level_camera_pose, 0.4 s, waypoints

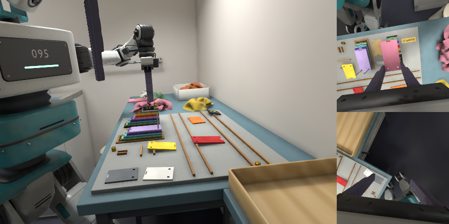R -176 17 306, 0 100 0, -90 0 -44, 128. L -87 157 863, 0 100 1, -7 -1 100, 55. Base. Camera 294, -2 26 97, 100 7 0
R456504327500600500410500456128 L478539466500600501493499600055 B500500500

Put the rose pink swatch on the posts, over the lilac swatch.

R456504326500600500410500456128 L479543432500600500491500600047
